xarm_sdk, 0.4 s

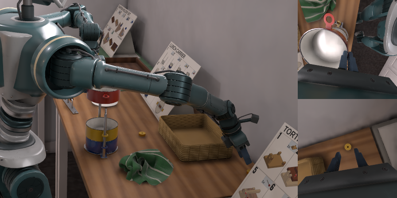R 647 -415 920, 47 -19 -86, -38 -93 0, 42. L 255 14 1088, 0 1 -100, -92 40 1, 4. Base. Camera -531 -1379 1668, 57 74 -35, 81 -58 8
right.set_servo_cartesian([647.1, -415.1, 919.8, 179.7, -30.4, -22.2])
right.set_gripper_position(328)
left.set_servo_cartesian([254.6, 14.4, 1087.6, 179.5, 0.4, -113.6])
left.set_gripper_position(33)
base.move(0.0, 0.0, 0.0)

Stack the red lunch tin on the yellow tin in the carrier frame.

right.set_servo_cartesian([647.0, -415.1, 919.8, 179.8, -30.4, -22.2])
left.set_servo_cartesian([254.4, 13.5, 1066.0, 180.0, 0.6, -113.1])
left.set_gripper_position(3)
